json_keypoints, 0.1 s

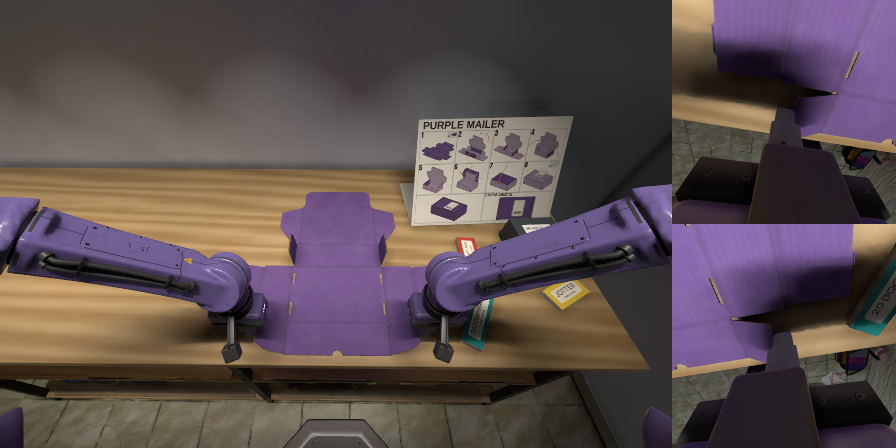R 349 -189 52, 0 -1 -100, -1 -100 1, 0. L 349 184 51, 1 1 -100, -1 -100 -1, 0. Base. Head 0 50. Camera 126 0 664, 64 0 -76, 0 -100 0
{"right": {"points": [348.4, -188.5, 171.6, 348.9, -179.4, 51.5, 348.7, -199.4, 51.7]}, "left": {"points": [347.7, 182.9, 171.1, 348.5, 173.9, 51.0, 348.6, 193.9, 51.2]}, "base": [0.0, 0.0, 0.000], "head": [0.001, 0.872]}

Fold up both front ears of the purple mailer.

{"right": {"points": [348.6, -200.0, 149.0, 349.0, -189.7, 29.1, 348.8, -209.7, 29.0]}, "left": {"points": [348.0, 194.2, 148.6, 348.6, 183.9, 28.6, 348.7, 203.9, 28.6]}}
